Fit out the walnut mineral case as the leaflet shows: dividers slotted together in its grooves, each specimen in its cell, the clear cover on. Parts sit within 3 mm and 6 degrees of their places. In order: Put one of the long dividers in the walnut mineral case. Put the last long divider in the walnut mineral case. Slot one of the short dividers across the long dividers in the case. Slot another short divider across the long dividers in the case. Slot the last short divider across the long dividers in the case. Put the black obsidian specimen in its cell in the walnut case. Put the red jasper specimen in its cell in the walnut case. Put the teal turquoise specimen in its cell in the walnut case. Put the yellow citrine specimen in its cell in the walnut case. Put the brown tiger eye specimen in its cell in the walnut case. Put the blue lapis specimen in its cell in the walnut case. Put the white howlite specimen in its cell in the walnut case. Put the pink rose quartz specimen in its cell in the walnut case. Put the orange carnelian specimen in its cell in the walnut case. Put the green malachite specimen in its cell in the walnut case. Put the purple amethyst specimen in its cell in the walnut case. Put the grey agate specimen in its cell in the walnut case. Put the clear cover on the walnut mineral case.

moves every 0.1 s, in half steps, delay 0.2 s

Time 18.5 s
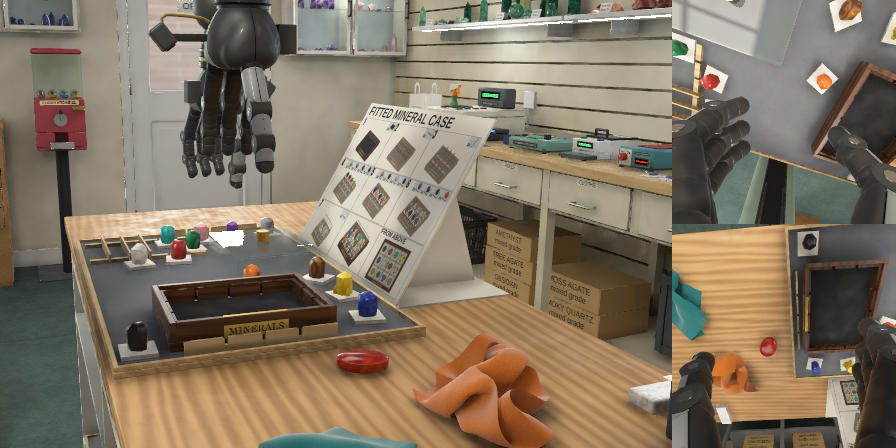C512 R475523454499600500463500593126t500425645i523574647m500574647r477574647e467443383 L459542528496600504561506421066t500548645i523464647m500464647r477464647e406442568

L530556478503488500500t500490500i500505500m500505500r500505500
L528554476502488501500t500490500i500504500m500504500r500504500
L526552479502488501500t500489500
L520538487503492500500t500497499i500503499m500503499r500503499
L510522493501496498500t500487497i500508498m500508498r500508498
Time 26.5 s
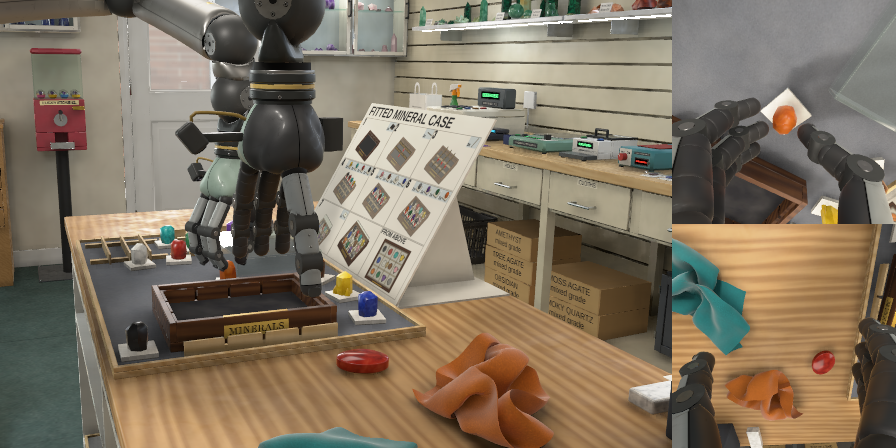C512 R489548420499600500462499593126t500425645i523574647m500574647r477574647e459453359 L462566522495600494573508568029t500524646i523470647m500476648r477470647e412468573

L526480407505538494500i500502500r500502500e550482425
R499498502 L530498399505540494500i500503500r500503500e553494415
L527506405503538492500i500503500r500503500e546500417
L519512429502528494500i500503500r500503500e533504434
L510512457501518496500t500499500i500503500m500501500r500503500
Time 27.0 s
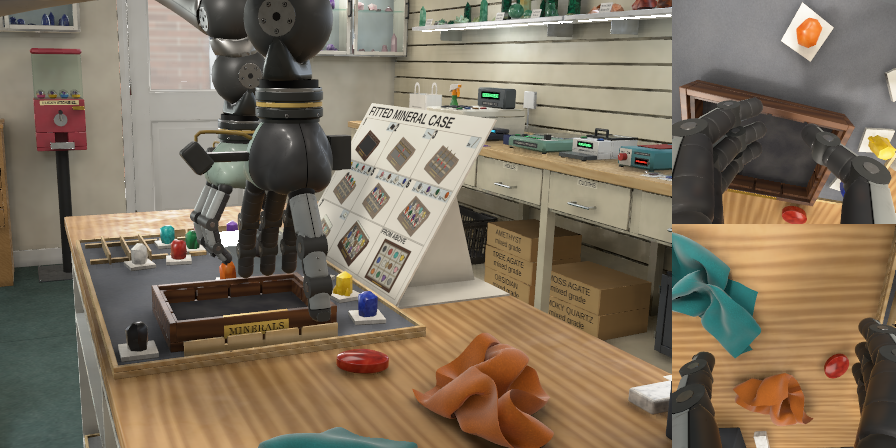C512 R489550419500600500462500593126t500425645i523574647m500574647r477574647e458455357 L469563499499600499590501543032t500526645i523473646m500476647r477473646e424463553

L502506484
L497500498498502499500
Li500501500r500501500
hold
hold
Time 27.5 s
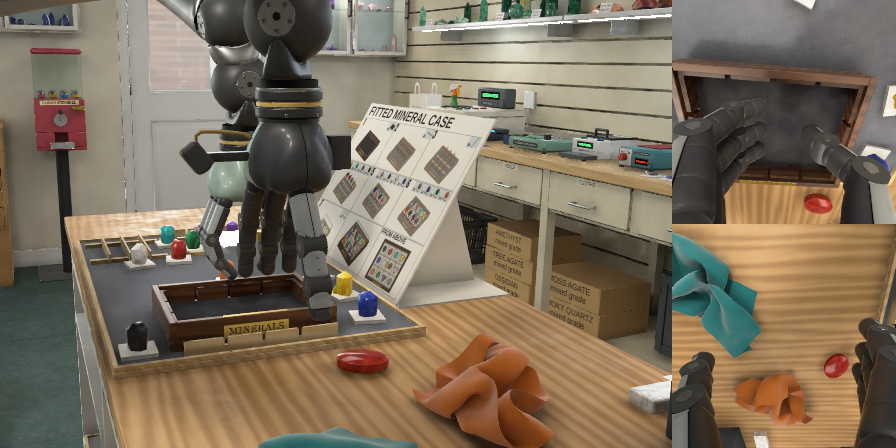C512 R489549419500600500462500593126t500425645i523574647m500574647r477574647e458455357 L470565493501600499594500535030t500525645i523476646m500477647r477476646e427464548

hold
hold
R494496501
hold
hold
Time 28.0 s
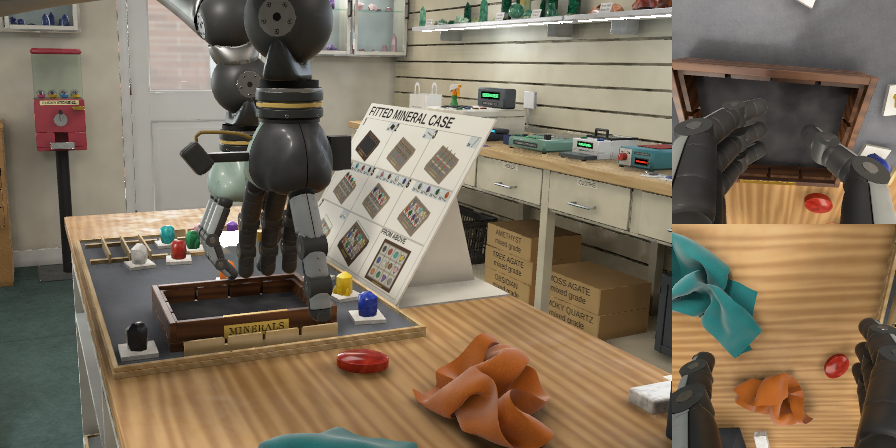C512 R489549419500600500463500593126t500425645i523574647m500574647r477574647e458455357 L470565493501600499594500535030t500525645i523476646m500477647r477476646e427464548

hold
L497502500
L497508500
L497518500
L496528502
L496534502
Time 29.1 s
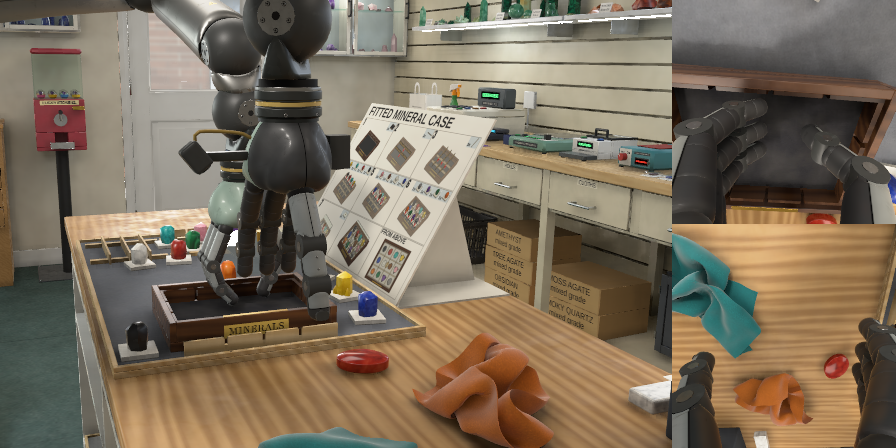C512 R489549419500600500462500593126t500425645i523574647m500574647r477574647e458455357 L470574494501600499594500535030t500525645i523476646m500477647r477476646e428470548

L491498518
L490498523
L489498521
L490498520
L490498520
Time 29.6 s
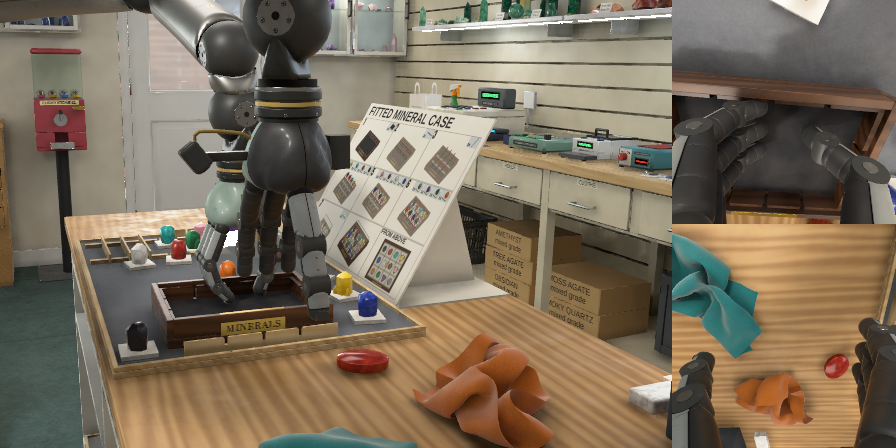C512 R489549419500600500463500593126t500425645i523574647m500574647r477574647e458455357 L468574499501600499594499535030t500525645i523477646m500477647r477476646e426470553

L490498520
L490498520
L491498518
L495498509
L497498500
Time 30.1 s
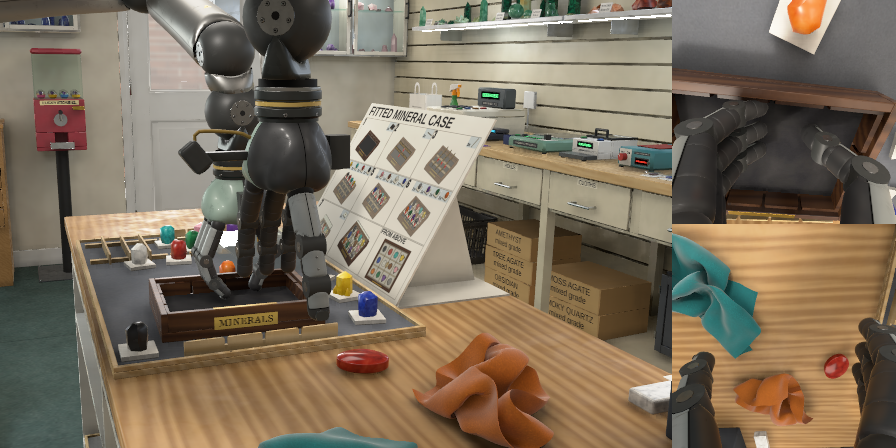C512 R489549419500600500462500593126t500425645i523574647m500574647r477574647e458455357 L466574504501600499593499536030t500525645i523477646m500477647r477476646e424469557

hold
L498498499
hold
hold
R504498488 L497484500t500498500i500501500m500502500r500501500
R512496471 L497466498500498500500t500495500i500505500m500505500r500505500
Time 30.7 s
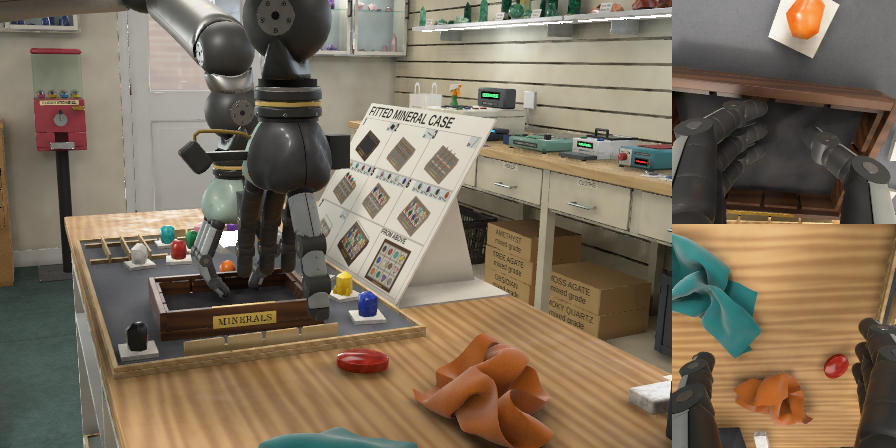C512 R489549419500600500462500593126t500425645i523574647m500574647r477574647e458455357 L466574503501600499594499535030t500525645i523476646m500477647r477476646e424469557

R523496450 L501450488499486502500t500495500i500508500m500505500r500508500
R537498432 L503444477499474502500t500495500i500505500m500505500r500505500
R544498426 L506458462498460503500t500495500i500505500m500505500r500505500e511486473
R543498427 L511478453498446503500t500495500i500505500m500505500r500505500e518490456
R532498449 L512494449496440505500t500496499i500502500m500502500r500502500e520496455
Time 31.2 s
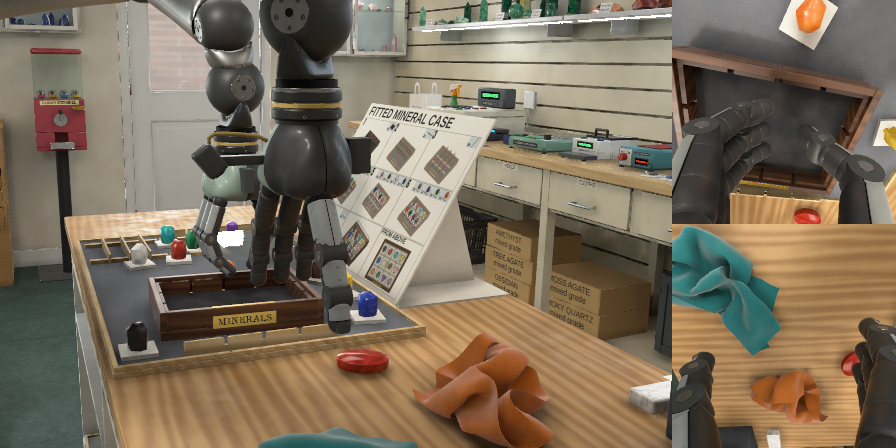C512 R496549407500600501462499593126t500425645i523574647m500574647r477574647e453460349 L467563499500600498588501548020t500520645i523483646m500482647r477483646e424464554

R519498469 L512498449496438505500t500487495i500507498m500507498r500507498e519510459
R507496485 L511498450495438504500t500499500i500501500m500501500r500501500e517524468
L509498449493438502500t500492497i500504498m500505498r500504498e516526469
L509500449494438501500t500504502i500498501m500499501r500498501e514512465
L509502446494438501500e512506464
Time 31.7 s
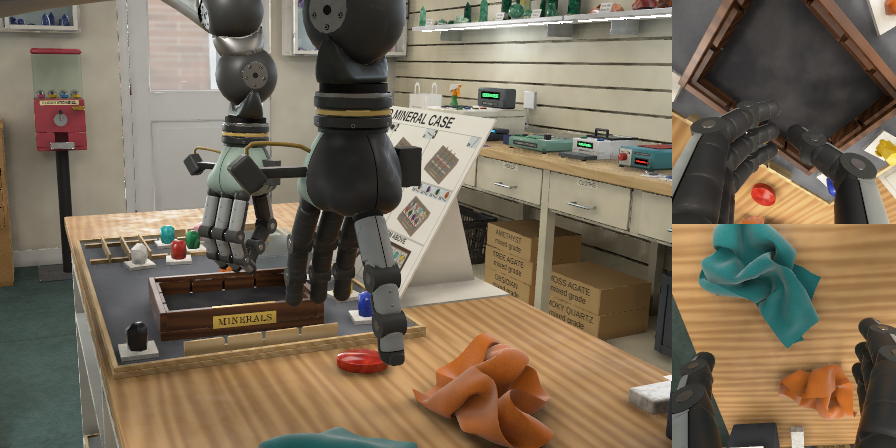C512 R502549396500600500462500593126t500425645i523574647m500574647r477574647e451461347 L471562483498600493542508591005t500511643i523489646m500488646r477489646e429467545

L511502446494438501500i500498501m500498501e512514464
L510504447496438499500
L509506449494440498500
L508506453494444498500
L506504466496460499500
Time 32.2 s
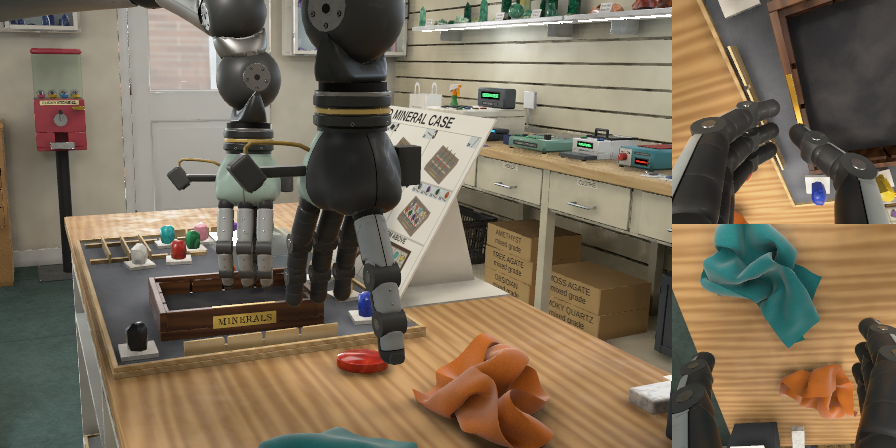C512 R502549396500600500462500593126t500425645i523574647m500574647r477574647e452461347 L474563469502599488490512599009t500514645i523487646m500487647r477487646e432471536

L501502478497474498500
hold
hold
L499498502500500500500
hold
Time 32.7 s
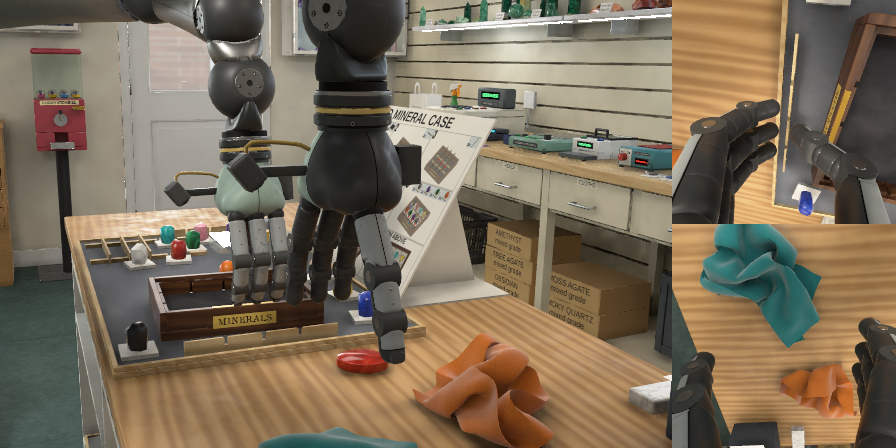C512 R502549396500600500462500593126t500425645i523574647m500574647r477574647e452461347 L476564463506599486463515592009t500515645i523487646m500487647r477487646e433474533

hold
L497512500
L497524500
L497532500
L497536500
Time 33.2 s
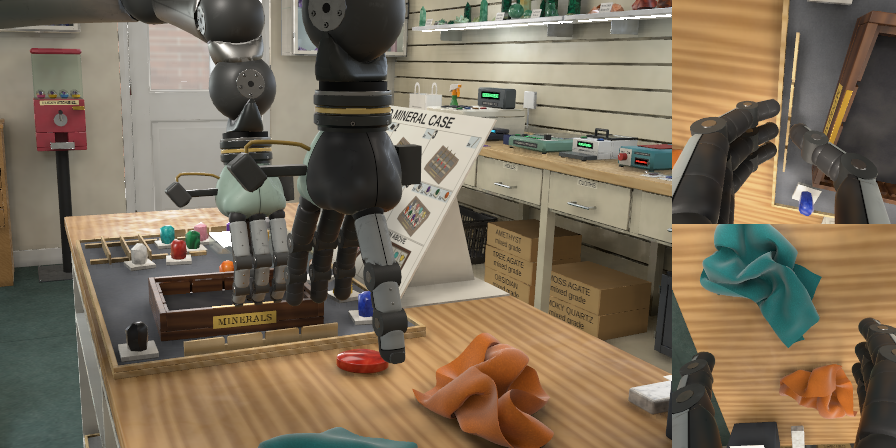C512 R502549396500600500462500593126t500425645i523574647m500574647r477574647e452461347 L476566462506599487463514592009t500515645i523487646m500487647r477487646e433476533

L497536500
L497532500
L497522500
L496514502
L496508502
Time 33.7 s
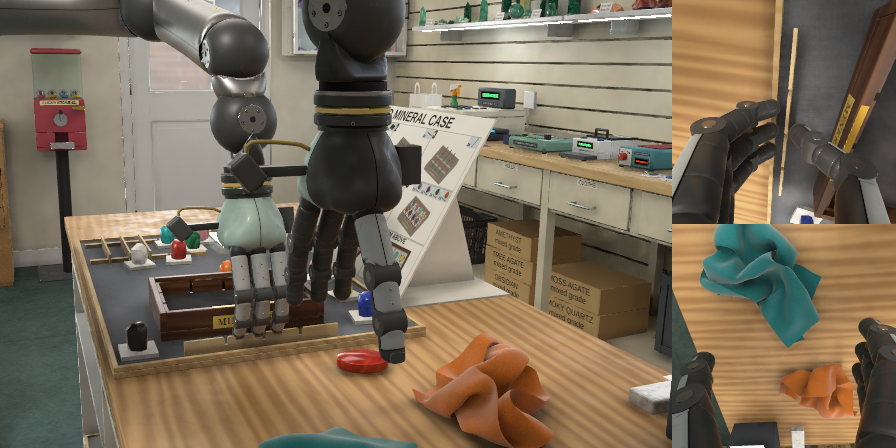C512 R502549396500600500462500593126t500425645i523574647m500574647r477574647e452461347 L476576462506599487463515592009t500515645i523487646m500487647r477487646e433482531

hold
hold
hold
Lt500497500i500503500m500504500r500503500
Lt500496500i500504500m500505500r500505500
Lt500495500i500504500m500505500
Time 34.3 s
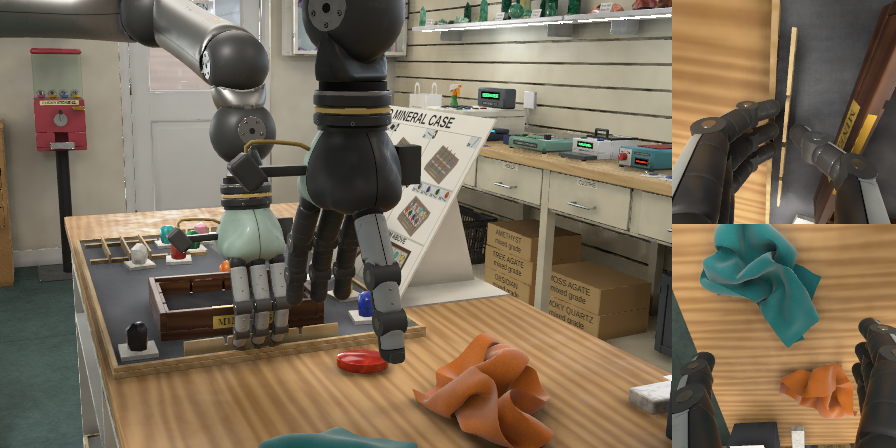C512 R502549396500600500462500593126t500425645i523574647m500574647r477574647e452461347 L476577462506599487463515592007t500514645i523488646m500489647r477488647e433483531

Lt500496500i500505500m500505500r500505500
Lt500496500i500505500m500505500r500505500
Lt500501500i500505500m500501500
Lt500489495i500504498m500506497r500505498
Lt500477487i500509495m500512494r500510495
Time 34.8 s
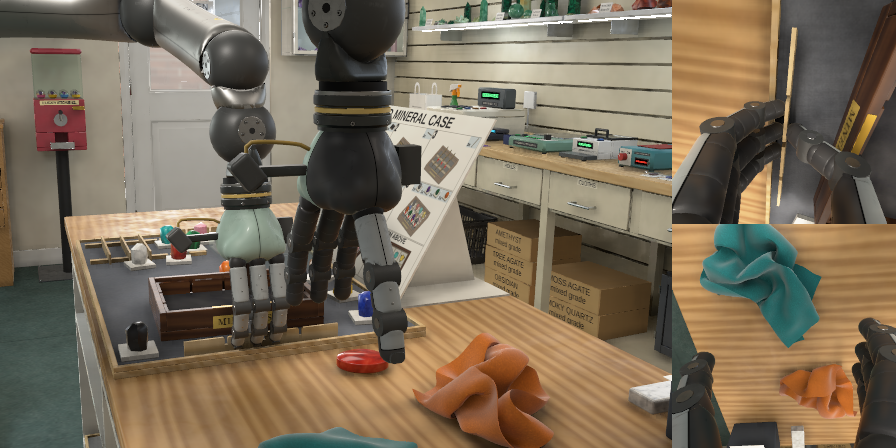C512 R502549396500600500462500593126t500425645i523574647m500574647r477574647e452461347 L476577462506599487463515592000t500511645i523493647m500493647r477493647e433483531

Lt500469480i500514492m500516492r500514492
Lt500471481r500514492
Li500515492m500517491r500515492
L497490500t500472482r500516492
Re503502502 L497474500e500482497
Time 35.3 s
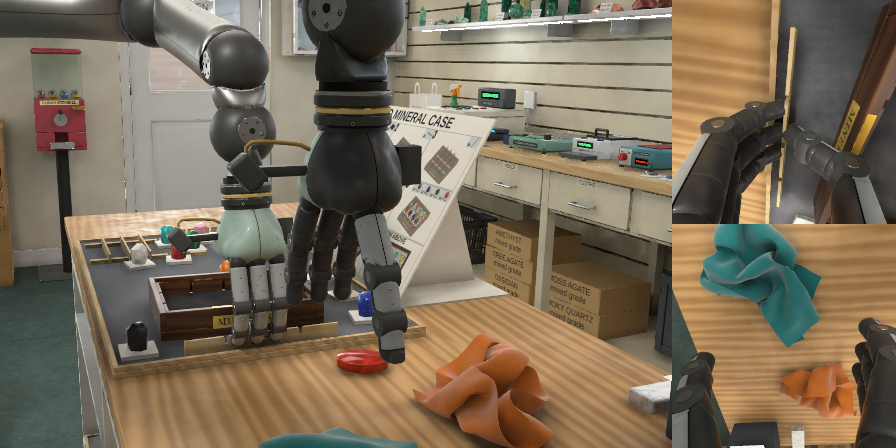C512 R502549396500600500462500593126t500425645i523574647m500574647r477574647e452461347 L476577462506599487463515592000t500508644i523494646m500494647r477494646e433483531

L493456510e499470512
L486440525499502502500e493462525
L476436545499504502500
L467440566498504503500e478454564
L462466579499506504500e472458572
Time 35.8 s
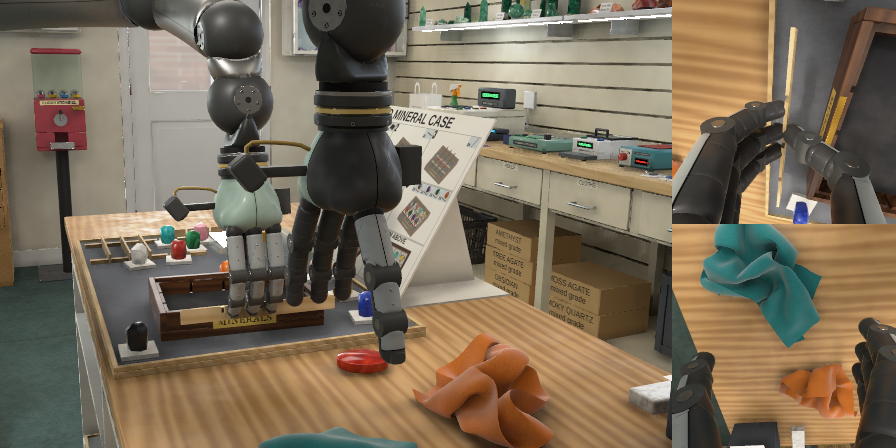C512 R502549396500600500462500593126t500425645i523574647m500574647r477574647e452461347 L473564469505599486465515592000t500508644i523494646m500494646r477494646e432474538

L459500580499506504500e471480571
L464522566499504504500
L476524545498504503500
L486516525
hold
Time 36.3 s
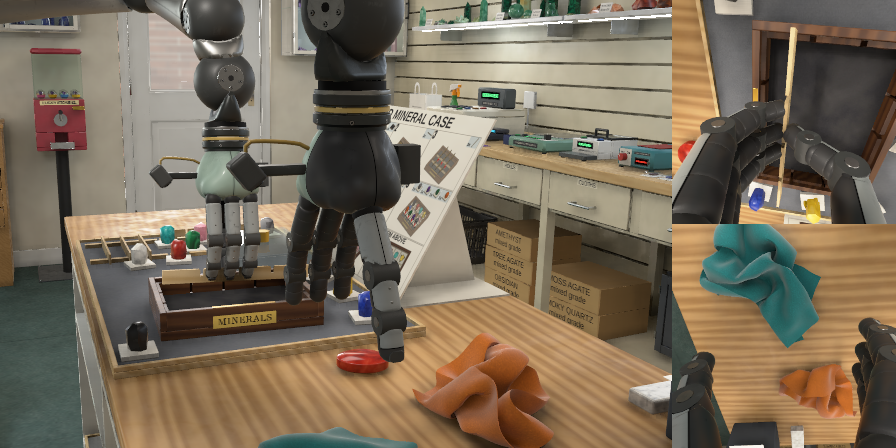C512 R502549396500600500462500593126t500425645i523574647m500574647r477574647e452461347 L465565486502599484468515594000t500508644i523494646m500494646r477494646e425470556

L496500502502500501500
hold
L499498502
L499502502
L498508503
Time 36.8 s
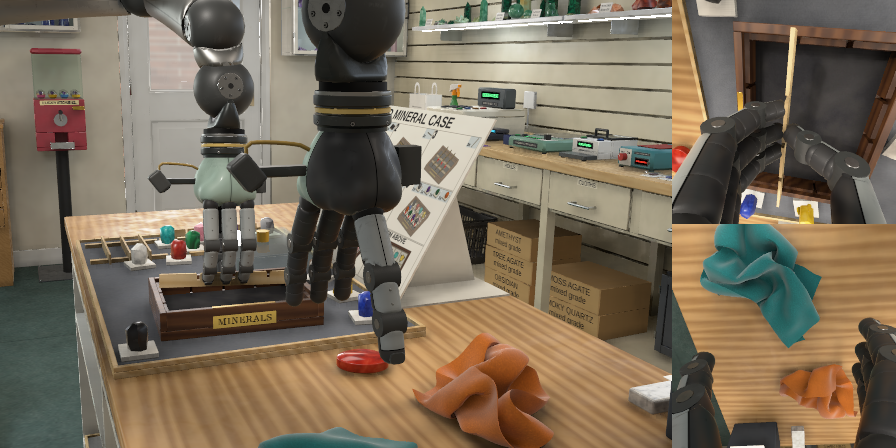C512 R502549396500600500462500593126t500425645i523574647m500574647r477574647e452461347 L465566487501599485469515594000t500508644i523494646m500494646r477494646e424471557

L498512503
L498510503
L497506500
L499504502t500473483i500516492
L500502503500500497500
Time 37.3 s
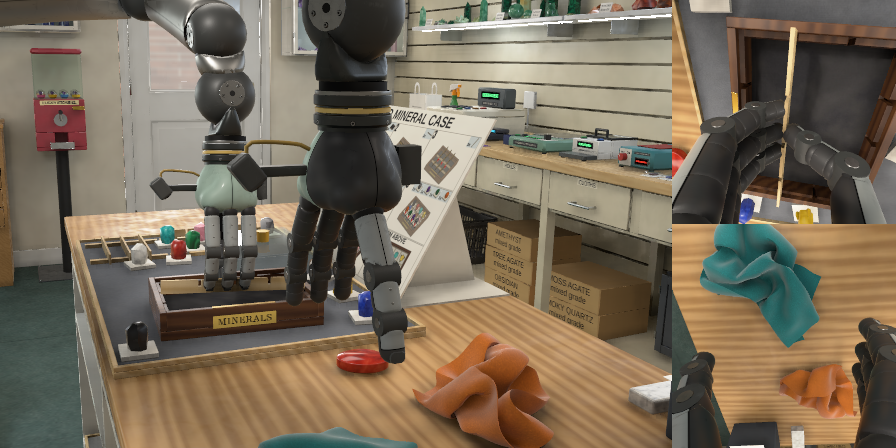C512 R502549396500600500462500593126t500425645i523574647m500574647r477574647e452461347 L465568487501599485469515594000t500508644i523494646m500494646r477494646e425473556

L499502502501500496500
L496506502502500494500
L494510501502500494500
L494512501
L497516500
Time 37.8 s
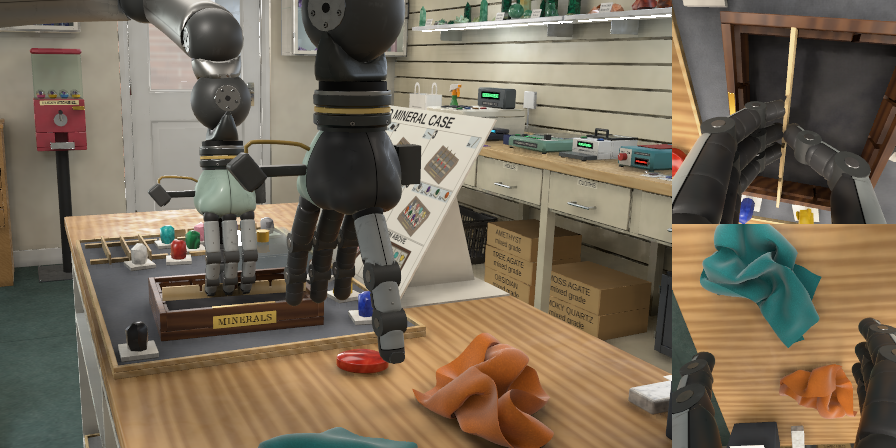C512 R502549396500600500462500593126t500425645i523574647m500574647r477574647e452461347 L465570487505599486469515594000t500508644i523494646m500494646r477494646e424474557

L497518500
L496516502
L496510502
hold
hold
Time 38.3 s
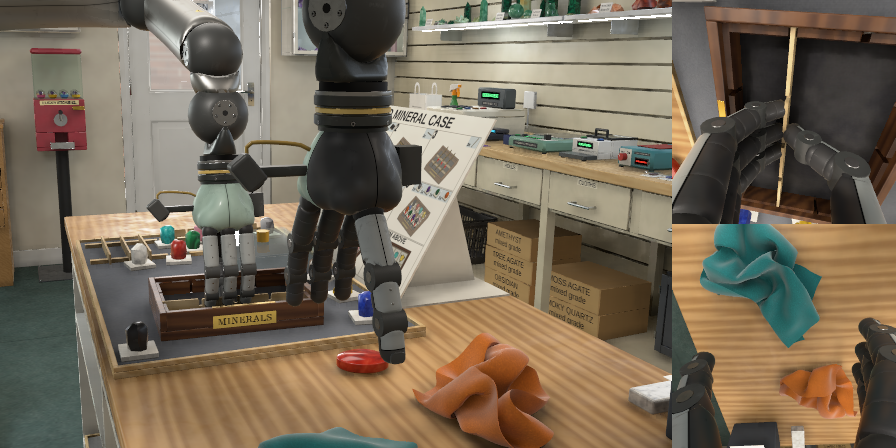C512 R502549396500600500462500593126t500425645i523574647m500574647r477574647e452461347 L465574487505599486469515594000t500508644i523494646m500494646r477494646e425476557

Lt500479488i500512494m500513493r500512494
Lt500493497i500504498m500505498r500504498
Lt500501500i500499500m500500501r500499500
Lm500499500
Lt500501500
L497500500i500499500m500500499r500499500
Lt500503500i500497500m500498500r500497500
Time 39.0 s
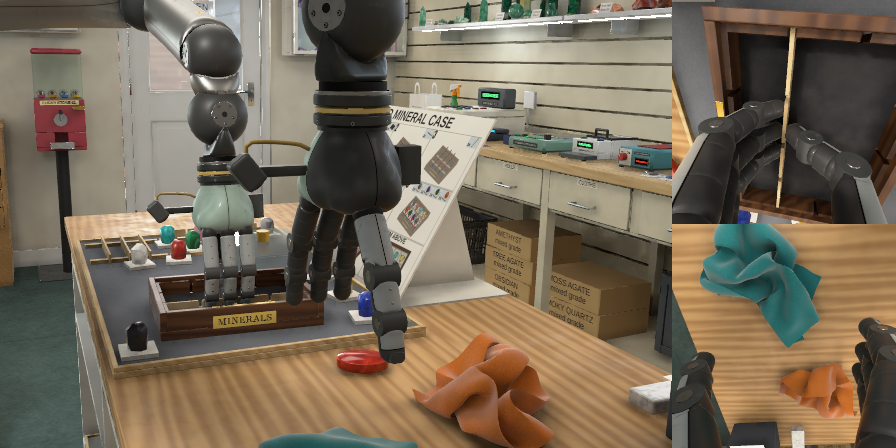C512 R502549396500600500462500593126t500425645i523574647m500574647r477574647e452461347 L465575487505599486469515594001t500510644i523491646m500492647r477492647e425476557

Lm500497499
hold
Li500498500m500497500r500498500
L497496500t500501500r500498500
L497482500
L498466506t500501501i500499500m500499500
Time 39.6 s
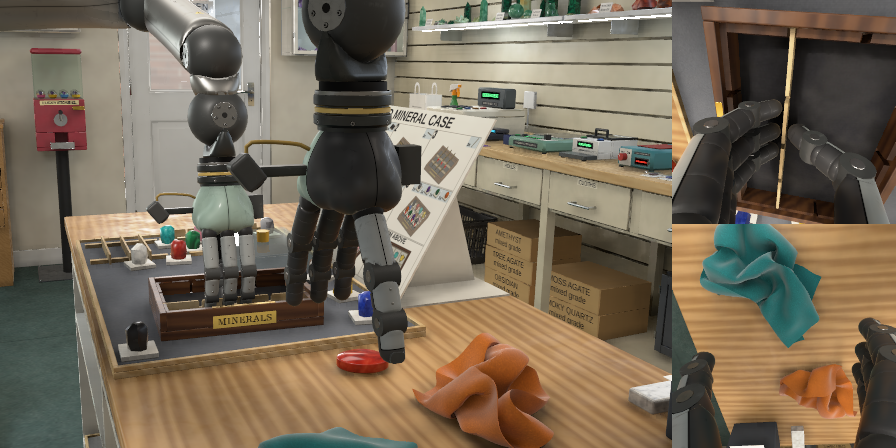C512 R502549396500600500462500593126t500425645i523574647m500574647r477574647e452461347 L465574487505599486469515594007t500513644i523488646m500488646r477488647e425476557

L493448522t500501501
L487440543500498500500e475460536
L479456570t500501500e461466554
L473476591500498500500e449484569
L472492599e445492569
